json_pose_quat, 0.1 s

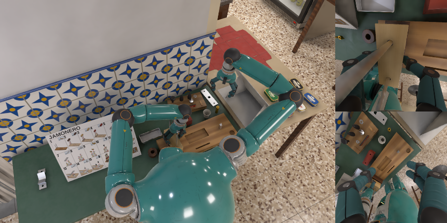R 359 -399 348, 1 1 -100, -73 -69 -1, 68, tips 0 -43 145, 12 42 147, -12 42 147. L 319 -109 131, 0 23 -97, 1 -97 -23, 45, tips 0 31 145, 12 -31 146, -12 -31 146. Base. Camera -273 183 1336, 52 -23 -82, -41 -91 -1
{"right": {"position": [0.359, -0.399, 0.348], "rotation": [0.006, -0.919, 0.395, -0.001], "gripper": 0.068, "thumb": [0.000, -0.043, 0.145], "index": [0.012, 0.042, 0.147], "middle": [-0.012, 0.042, 0.147]}, "left": {"position": [0.319, -0.109, 0.131], "rotation": [0.115, -0.993, -0.004, 0.001], "gripper": 0.045, "thumb": [0.000, 0.031, 0.145], "index": [0.012, -0.031, 0.146], "middle": [-0.012, -0.031, 0.146]}, "base": [0.000, 0.000, 0.000]}

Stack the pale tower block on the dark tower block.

{"right": {"position": [0.359, -0.398, 0.348], "rotation": [0.005, -0.919, 0.395, 0.000], "thumb": [0.000, -0.044, 0.145]}, "left": {"position": [0.319, -0.109, 0.122], "rotation": [0.114, -0.994, -0.004, 0.000], "gripper": 0.031, "thumb": [0.000, 0.024, 0.144], "index": [0.012, -0.025, 0.145], "middle": [-0.012, -0.026, 0.145]}}
